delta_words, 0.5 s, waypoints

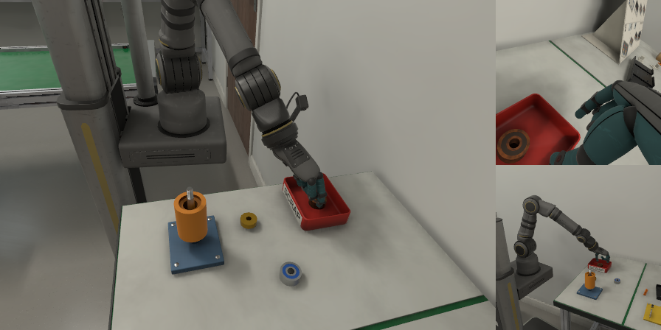R 135 392 431, 27 95 15, 45 2 -89, 32, tips 13 8 104, 13 70 106, 5 36 62. Camera 467, 3 61 79, 100 -4 0

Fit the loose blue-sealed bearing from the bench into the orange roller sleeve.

R left 48 down 11 near 65 cw 38 tipright 9 close 1t500500500i500500500m500500500
